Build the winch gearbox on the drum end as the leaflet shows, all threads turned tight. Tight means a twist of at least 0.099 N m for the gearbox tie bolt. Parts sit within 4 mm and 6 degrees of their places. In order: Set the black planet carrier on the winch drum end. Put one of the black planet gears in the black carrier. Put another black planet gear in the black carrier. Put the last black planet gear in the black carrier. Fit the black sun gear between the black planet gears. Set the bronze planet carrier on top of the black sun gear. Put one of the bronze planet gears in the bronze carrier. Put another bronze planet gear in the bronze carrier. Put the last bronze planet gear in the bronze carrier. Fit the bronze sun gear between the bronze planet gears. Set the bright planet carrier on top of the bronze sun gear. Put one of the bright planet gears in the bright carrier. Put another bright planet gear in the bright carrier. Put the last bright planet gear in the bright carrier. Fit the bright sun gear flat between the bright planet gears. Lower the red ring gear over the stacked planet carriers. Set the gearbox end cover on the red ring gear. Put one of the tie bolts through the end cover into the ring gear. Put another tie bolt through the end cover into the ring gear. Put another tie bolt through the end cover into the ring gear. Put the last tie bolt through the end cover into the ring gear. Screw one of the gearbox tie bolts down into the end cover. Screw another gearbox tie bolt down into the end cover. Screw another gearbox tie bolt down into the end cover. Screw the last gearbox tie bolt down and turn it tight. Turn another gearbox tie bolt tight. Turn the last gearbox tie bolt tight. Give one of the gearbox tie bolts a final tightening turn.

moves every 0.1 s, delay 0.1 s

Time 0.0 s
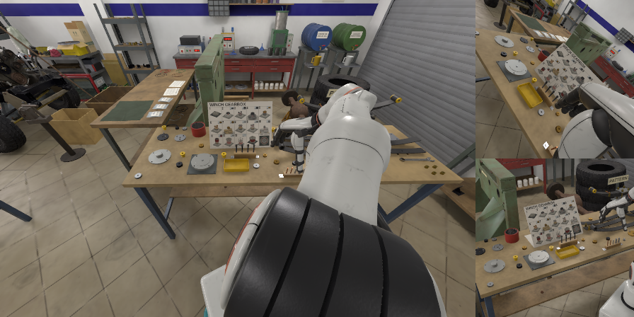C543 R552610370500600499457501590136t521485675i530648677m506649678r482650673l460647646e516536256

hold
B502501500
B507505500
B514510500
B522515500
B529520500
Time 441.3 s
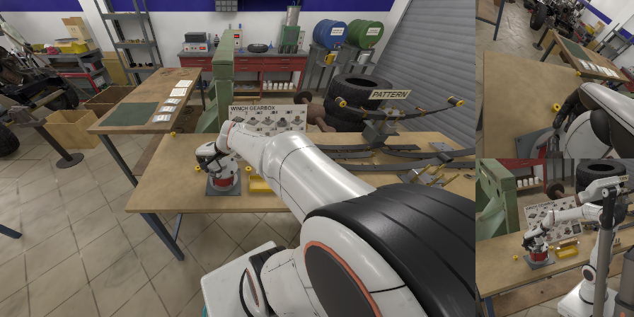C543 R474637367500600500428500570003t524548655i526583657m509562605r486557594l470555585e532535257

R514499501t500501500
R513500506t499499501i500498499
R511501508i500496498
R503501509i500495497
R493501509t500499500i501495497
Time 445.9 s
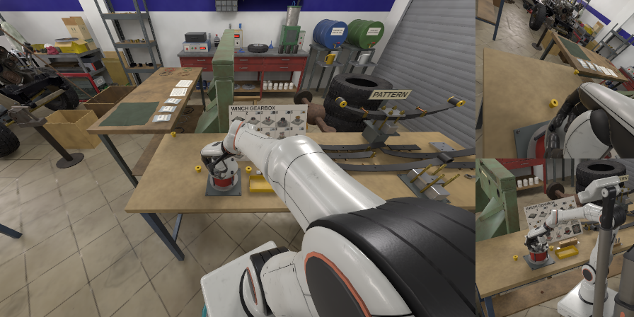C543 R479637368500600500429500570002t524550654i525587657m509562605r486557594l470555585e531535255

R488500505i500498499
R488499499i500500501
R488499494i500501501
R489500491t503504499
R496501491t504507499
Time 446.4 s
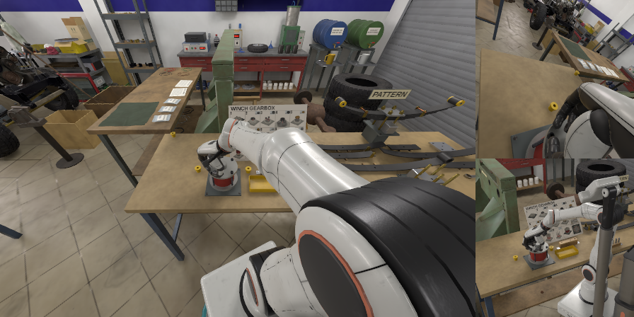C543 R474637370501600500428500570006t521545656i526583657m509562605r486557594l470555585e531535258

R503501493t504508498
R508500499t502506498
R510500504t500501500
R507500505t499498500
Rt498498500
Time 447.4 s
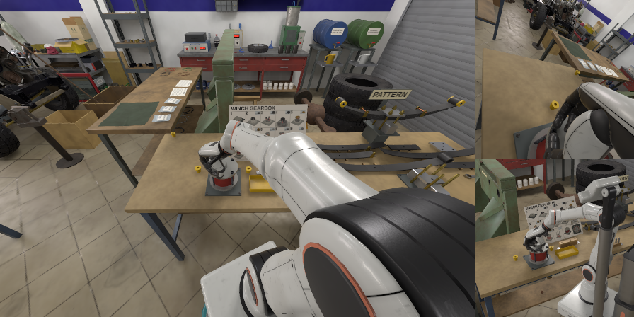C543 R476637368500600500429500570001t524550654i526584657m509562605r486557594l470555585e531535256

R504477499500507500500
R507483499500513500500
R509491499500516500500
R509496499500518500500
R509498499500519500500
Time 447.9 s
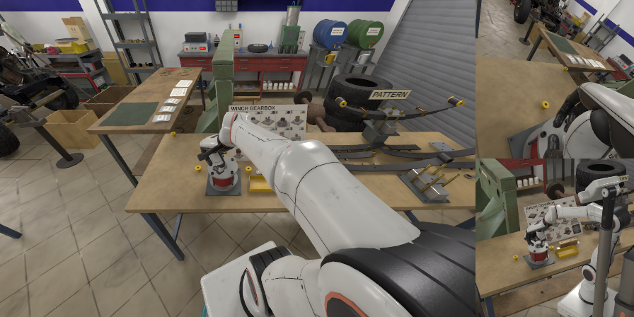C543 R479627368500600500441500581004t524548654i526586656m509562605r486557594l470555585e534537249

R509498500500518500500
R509499499500518499500
R510499499500519499500
R510498499500519499500
R509498499500518499500
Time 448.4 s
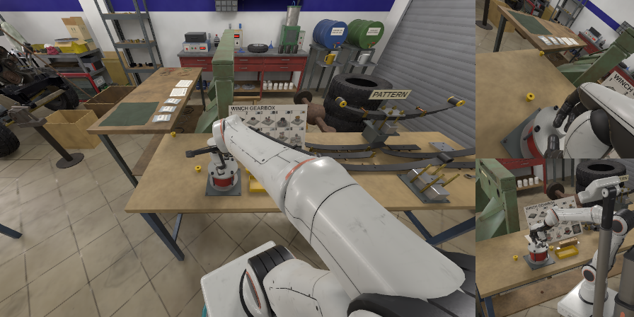C543 R484627367499600500473500596004t524548654i526586656m509562605r486557594l470555585e538539244

R509499499500518499500
R509499499500519499500
R509499499499519499500
R509499499499518499500
R509499499499518499500
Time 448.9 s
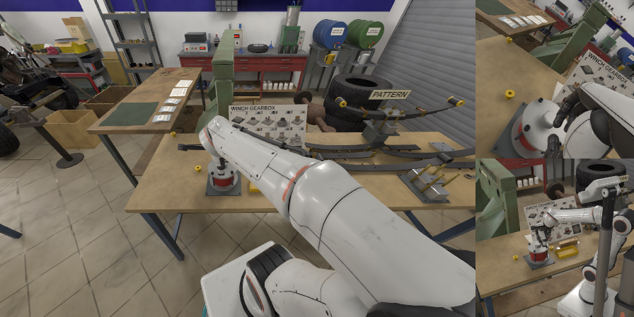C543 R489626367499600500509500600004t524548654i526586656m509562605r486557594l470555585e542539245

R509499499499518499500
R510500499499519499500
R509500499499519499500
R509499499499518499500
R509499499499518499500
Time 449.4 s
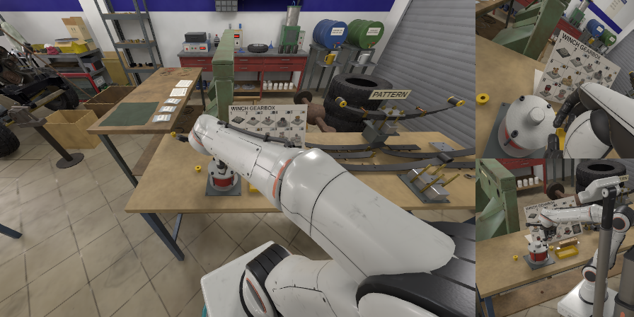C543 R494625366499600501543500590004t524548654i526586656m509562605r486557594l470555585e541537250

R509502499499518499500
R509506500499517499500
R506515500499512499500
R503521499499507499500
R501516499
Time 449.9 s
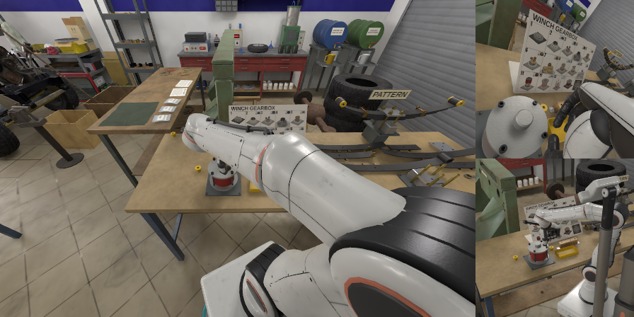C543 R498627366499600501568500573004t524548654i526586656m509562605r486557594l470555585e537535257

hold
R501500500
hold
hold
R500505503
R500510505t500502500i500498500
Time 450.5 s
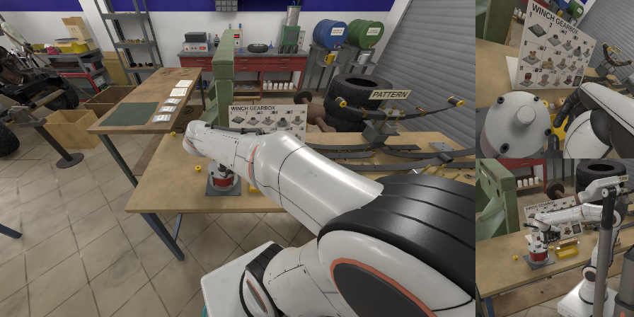C543 R499631366500600500570500572004t524548654i526586656m509562605r486557594l470555585e536535259

R500512504t500503500r500500499l501500499
R500511502t500501500l501500500
R497507503t500502499i500498499l500500499
R494502505t500505498i500495498m500500496r500500496l500501497
R494499503t501507497i501494497m500499495l501501496
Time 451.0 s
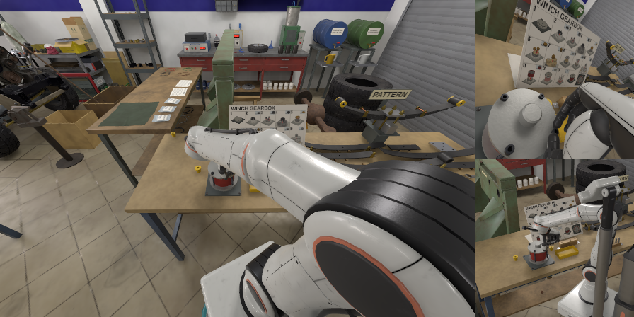C543 R498637368500600500570500572001t524550654i526584656m509562605r486557593l470555584e533534262

R497499498t500498501i500501501m500500502r500500502l500500501
R500499492m500500503r500500503
R503500489i499504502m500500503
R507501488i499501502m500501501
R510502488
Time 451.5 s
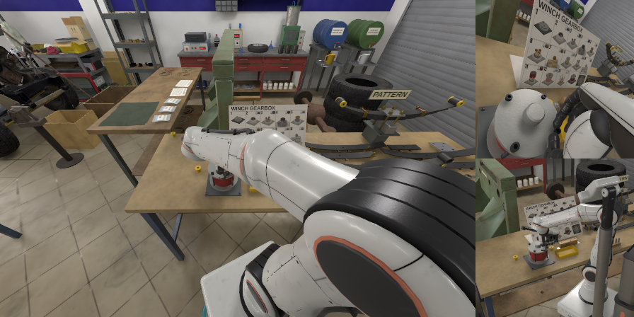C543 R496636367500600501570499572002t524550654i526586656m509561604r486557593l469555584e534534262

R511502497
R510501507i500496499
R505500512
R499500513
R495500512
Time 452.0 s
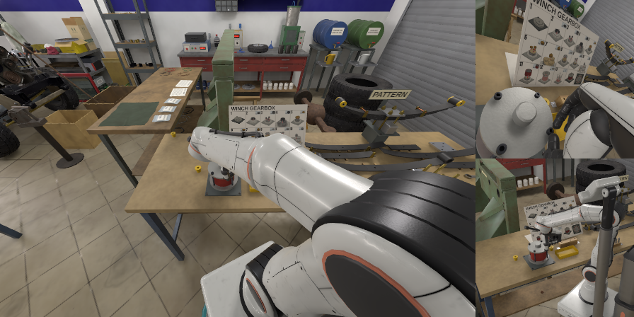C543 R501637367500600500570500572002t524549655i525583657m509562605r486557593l469555584e535535260

R493500510t503504499
R490500503t504507498i500500499
R490500493t504508498
R496500488t502506499
R502500487t500501500
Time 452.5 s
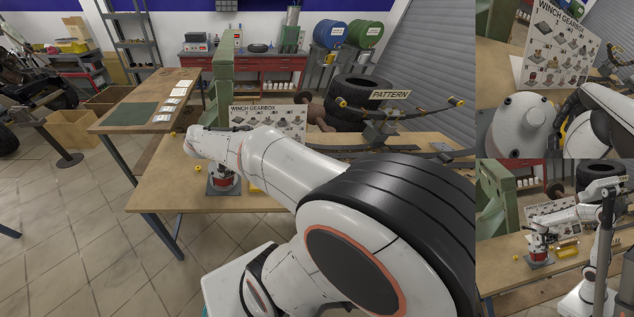C543 R496637369500600500570500572001t525550654i525583656m509562605r486557593l469555584e533534263

R506500488t499498500
R509501489i500497500
R510501497
R510500507i501496499
R505500512
